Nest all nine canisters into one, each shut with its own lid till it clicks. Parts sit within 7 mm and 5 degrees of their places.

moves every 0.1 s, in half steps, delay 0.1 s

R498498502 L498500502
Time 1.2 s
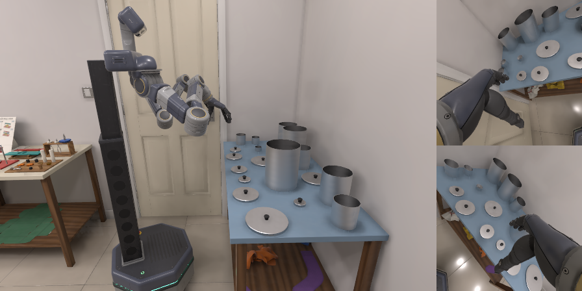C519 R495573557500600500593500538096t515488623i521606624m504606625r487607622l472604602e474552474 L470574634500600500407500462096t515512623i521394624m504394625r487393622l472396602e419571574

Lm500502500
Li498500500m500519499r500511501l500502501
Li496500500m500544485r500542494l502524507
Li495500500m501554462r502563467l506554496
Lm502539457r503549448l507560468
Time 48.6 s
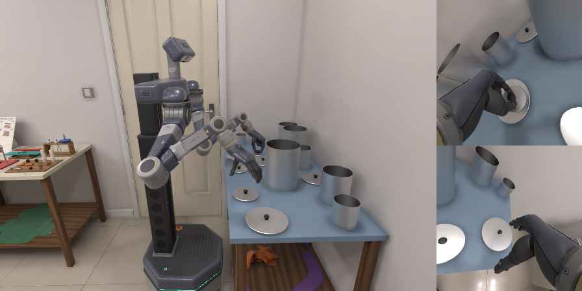C519 R523608465500600500592500460096t515488623i521606624m504606625r487607622l472604602e436590440 L559630595499600499400499509007t515470624i516440625m507455563r490457556l478459551e475609563

L516494566500462500500
L516494566500462500500
L514494567500464500500
L512494567502464500500
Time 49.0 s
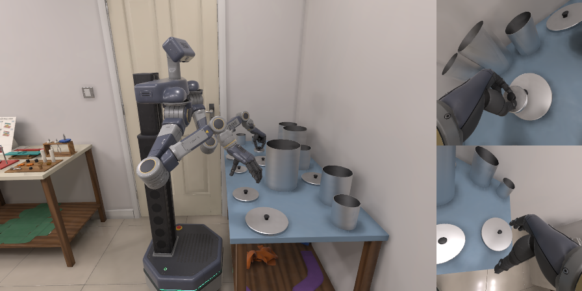C519 R523608465500600500592500460096t515488623i521606624m504606625r487607622l472604602e436590440 L563629610500600499402500480007t515470624i516440625m507455563r490457556l478459551e482606562

L512494567502462500500e537478501
L510494568500462500500e542476502
L510494568500462500500e541478507
L508494568502462500500e540482511
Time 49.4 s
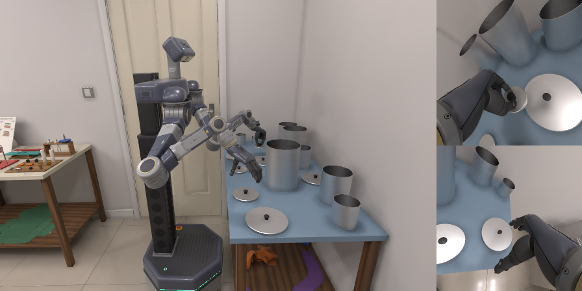C519 R523608465500600500592500460096t515488623i521606624m504606625r487607622l472604602e436590440 L566628624500600500412499453007t515470624i516440625m507455563r490457556l478459551e491602563

L506494568502462500500e540482513
L506494568500462498500e541480517
L504492569500464498500
L502494569500464500500
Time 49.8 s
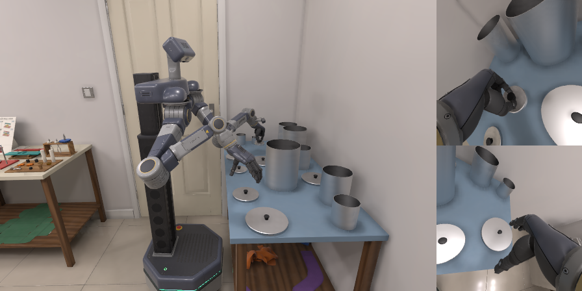C519 R523608465500600500592500460096t515488623i521606624m504606625r487607622l472604602e436590440 L568627639500600500429500430007t515470624i516440625m507455563r490457556l478459551e500597566

L502494569500462500500
L500494570502462500500
L498494570502462500500
L498494570500462500500
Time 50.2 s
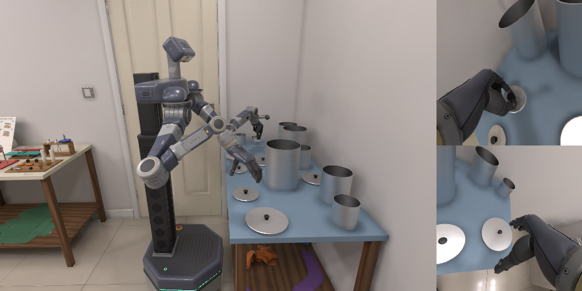C519 R523608465500600500592500460096t515488623i521606624m504606625r487607622l472604602e436590440 L569626654500600500452500412007t515470624i516440625m507455563r490457556l478459551e509593572

L497494571500464500500e538476540
L494494569500464500500e537476543
L494494569502462500500e533482550
L493494572502462500500e530482557
